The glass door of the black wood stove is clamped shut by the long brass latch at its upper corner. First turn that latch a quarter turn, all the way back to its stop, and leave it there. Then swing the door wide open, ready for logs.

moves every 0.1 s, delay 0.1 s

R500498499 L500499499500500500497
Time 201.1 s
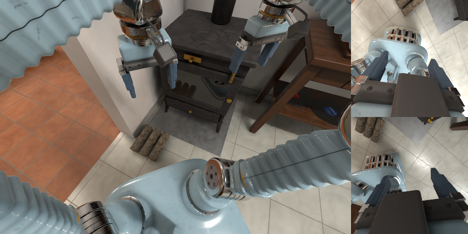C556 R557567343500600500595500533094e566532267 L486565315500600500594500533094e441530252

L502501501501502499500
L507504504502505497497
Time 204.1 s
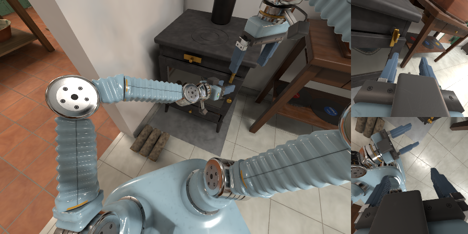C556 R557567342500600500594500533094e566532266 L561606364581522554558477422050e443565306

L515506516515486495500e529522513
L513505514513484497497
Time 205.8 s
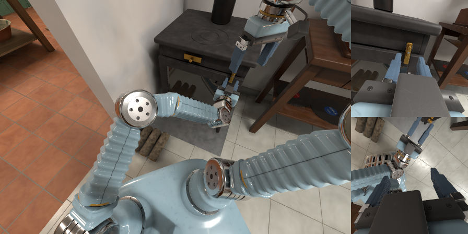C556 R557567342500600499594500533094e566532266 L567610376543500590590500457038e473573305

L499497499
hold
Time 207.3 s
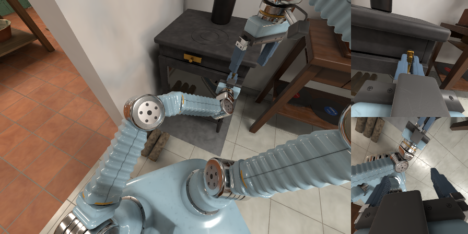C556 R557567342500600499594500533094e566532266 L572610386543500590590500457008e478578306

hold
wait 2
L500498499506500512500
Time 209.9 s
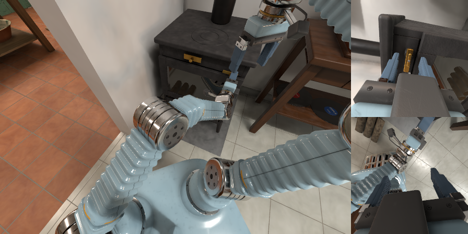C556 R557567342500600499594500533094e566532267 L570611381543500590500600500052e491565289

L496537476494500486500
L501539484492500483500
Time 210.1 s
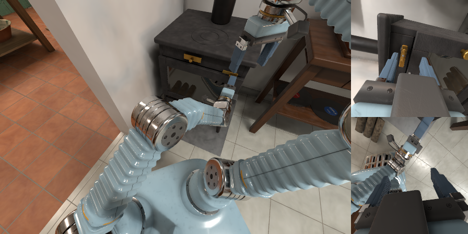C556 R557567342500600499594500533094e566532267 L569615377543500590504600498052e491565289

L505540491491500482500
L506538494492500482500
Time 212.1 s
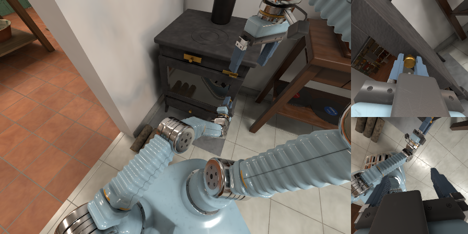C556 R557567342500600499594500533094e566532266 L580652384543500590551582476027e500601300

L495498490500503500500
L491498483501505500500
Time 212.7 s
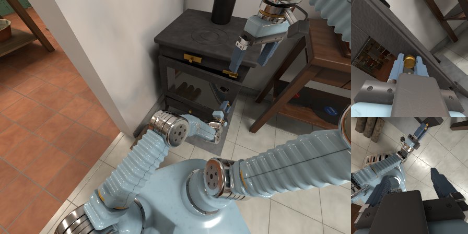C556 R557567342500600499594500533094e566532266 L573652372555498584548582470027e493591302

L467498456501515499500
L463498455501516500500
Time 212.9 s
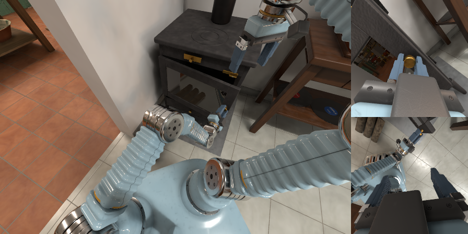C556 R557567342500600499594500533094e566532266 L568652365561497579547582467028e491588303

L461498456501516500500
L459498459501515500500e471484508
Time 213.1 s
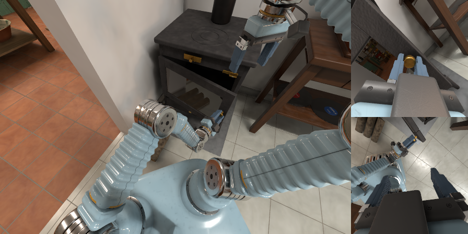C556 R557567342500600499594500533094e566532266 L561652356569497572543582462027e486583304

L457498460501515500500
L456498463500514500500
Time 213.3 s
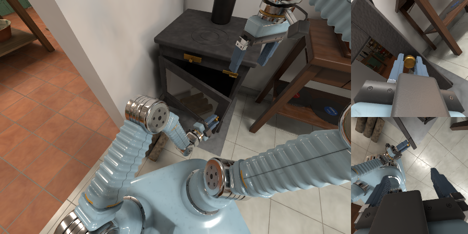C556 R557567342500600499594500533094e566532267 L553652348576496565539582458027e480580306

L453498464500514501500
L452498467500513501500
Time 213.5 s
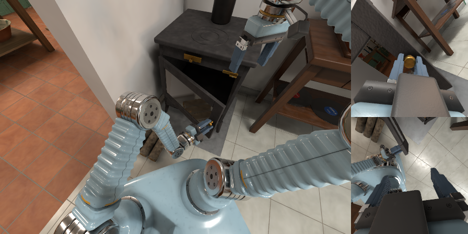C556 R557567342500600499594500533094e566532266 L541652339584496555534582454027e472576308

L450499469500513501500
L449499472500512501500
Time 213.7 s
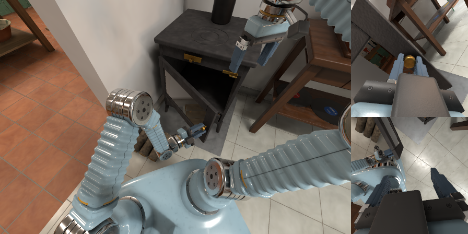C556 R557567342500600499594500533094e566532266 L534652335587497549530582452027e469575308

L447499474499511502500
L446499477499510502500e470493502
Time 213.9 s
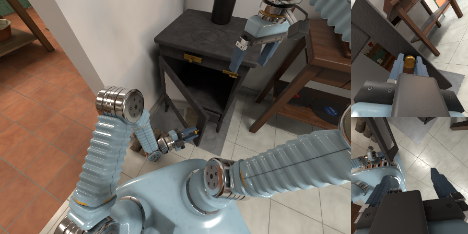C556 R557567342500600499594500533094e566532266 L524652329591498541525582449028e463574309

L445499479499510503500e471493500
L445499483499509503500e471494499
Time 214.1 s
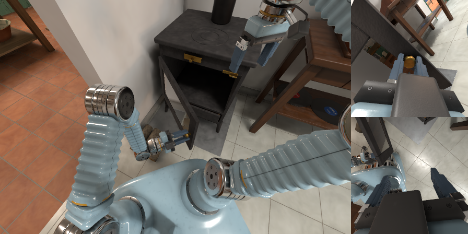C556 R557567342500600499594500533094e566532266 L513652325594500534520582447028e456572309

L444499485499508503500e469494499
L443499488499507504500e469494497
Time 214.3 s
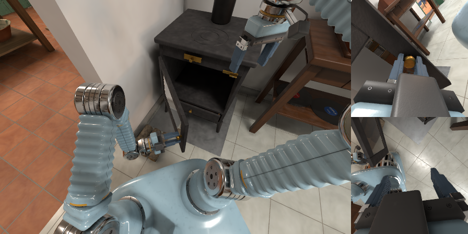C556 R557567342500600499594500533094e566532266 L500651321596503527513582445028e448570309

L442499491499506505500e470494496
L441499494500505505500e471495495
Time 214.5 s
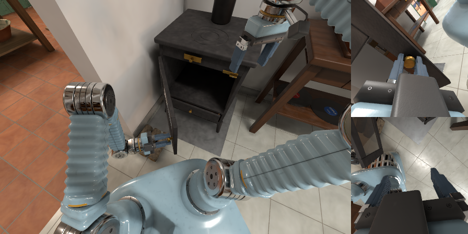C556 R557567342500600499594500533094e566532266 L491652320597505523509582444028e445569309

L440500497500504506500e472496495
L440500500500503507500e473496494
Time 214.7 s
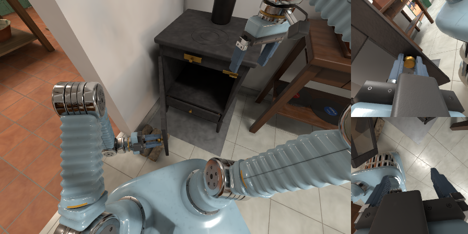C556 R557567342500600499594500533094e566532266 L480652319598509519503582443028e439568307

L441500503500503507500e475497494
L441500506501502508500e477498494
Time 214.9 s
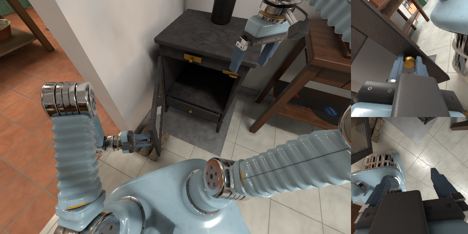C556 R557567342500600500594500533094e567532266 L468652319598514516498582443028e434567306

L441500509501500509500e479499494
L441500512502498510500e480499494
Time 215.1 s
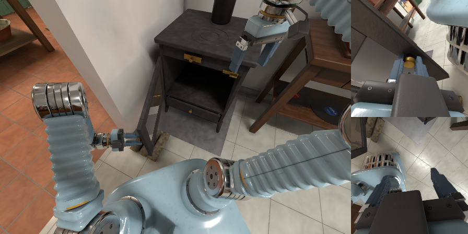C556 R557567342500600499594500533094e567532266 L457652320597519514492582443028e430566305

L442500515503498511500e481501495
L442501519504497512500e482502496
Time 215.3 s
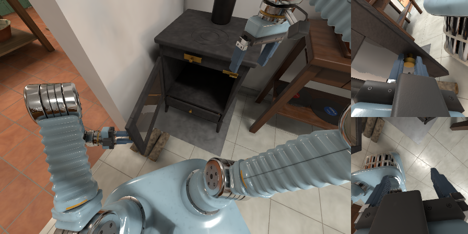C556 R557567342500600500594500533094e567532267 L443652323595527515486582445028e424566303

L442501522504496512500e483503496
L443501525505494513500e484504496
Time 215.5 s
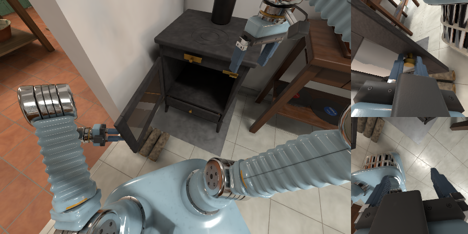C556 R557567342500600500594500533094e567532267 L432652327592534517480582447028e421567303

L445501527506493514500e486504497
L451501527507492513500e488504498
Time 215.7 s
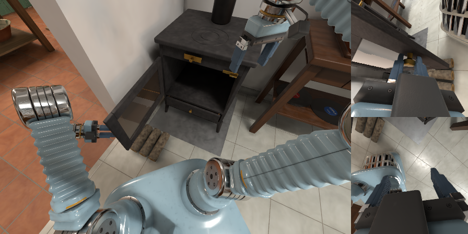C556 R557567342500600500595500533094e567532267 L424652331590539521476582448028e419567302

L458501526507493512500
L469501521505494509500
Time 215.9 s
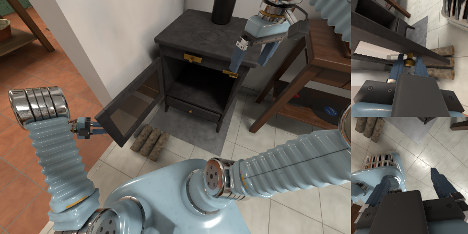C556 R557567342500600500594500533094e567532267 L414652336585545527472582450028e417567302

L477501516504495507500
L488501509
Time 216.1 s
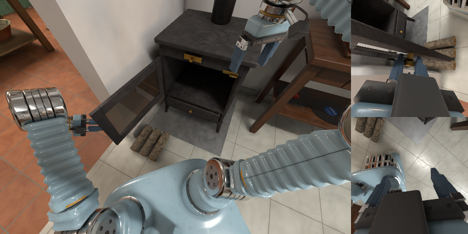C556 R557567342500600500595500533094e567532267 L409652340582549531469582452028e415568301

L495500504501498502500
hold
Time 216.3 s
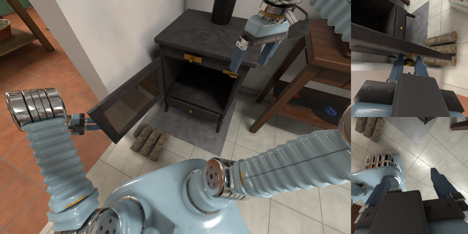C556 R557567342500600500595500533094e567532267 L407652341580550533468582453028e414568301

hold
L500499500501500501515
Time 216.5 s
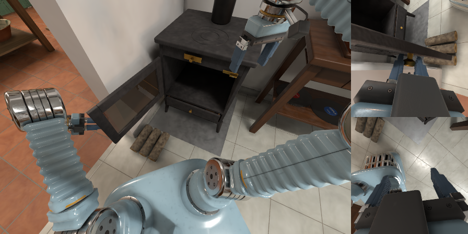C556 R557567342500600500595500533094e567532267 L406652341580550533468582453027e414568301

L498497499501500500538
L492493496501501500500
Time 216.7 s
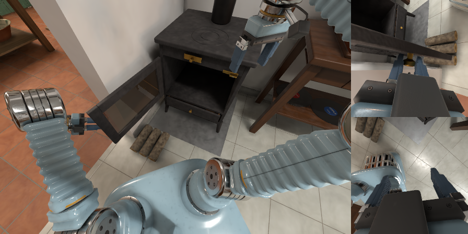C556 R557567342500600499595500533094e567532267 L407652341580550533468582453036e414568301

L484486493501500500540
L473477490500500500537
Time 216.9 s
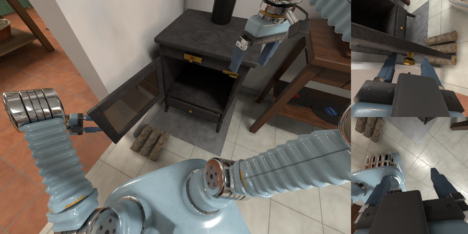C556 R557567342500600499594500533094e567532267 L405651340580550533468583454065e414568300

L465469487500500500500
L461464487e476489477
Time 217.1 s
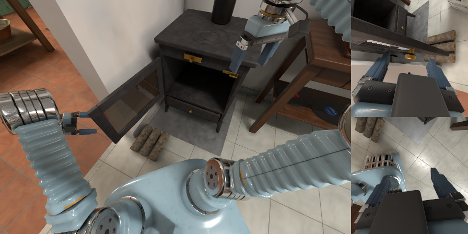C556 R557567342500600499594500533094e567532266 L397644338580550533468583454094e410566297

L463462488e473487471
L470466490e478490475
